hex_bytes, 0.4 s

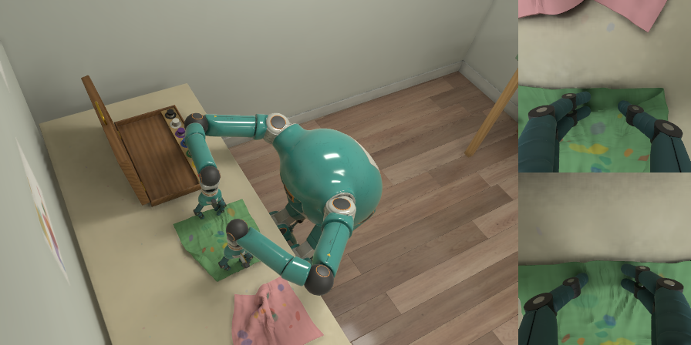R -74 1534 1017, -1 100 1, 88 0 47, 46, tips 0 -32 146, 12 31 147, -12 31 147. L 31 1534 801, 1 100 0, -90 1 -45, 38, tips 0 27 145, 12 -28 146, -12 -27 146. Base. Camera 1554, 6 78 62, 100 -8 0

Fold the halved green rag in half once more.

7FE802831800800800A5A8008198008007E38038007E4804800802834800800800AF18008278198007F68158007F6814800800800
